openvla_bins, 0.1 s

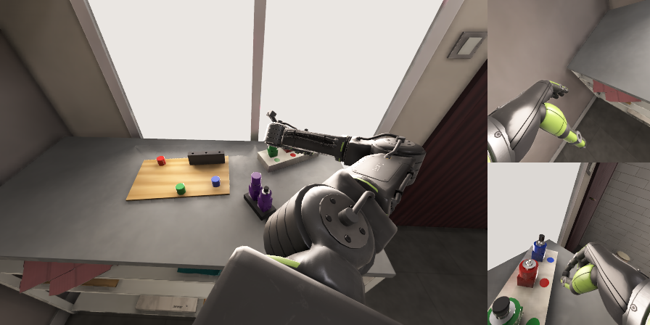R 227 -48 776, 17 42 89, 95 -32 -3, 3, tips 16 34 124, 16 60 125, 7 44 68, -9 41 61, -21 40 55. L -548 206 278, 0 75 66, 89 30 -35, 96, tips 15 12 123, 21 -106 124, 4 -106 125, -13 -107 122, -28 -104 102. Base. Head -63 41. Camera 570, 0 -75 -66

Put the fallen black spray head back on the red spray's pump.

131 129 126 118 126 117 0 128 128 128 128 128 128 128 128 128 128 128 128 128 128 128 128 128 128 128 128 128 255 128 128 128 128 128 128 128 128 128 128 128 128 128 128 128 128 128 128 128 128
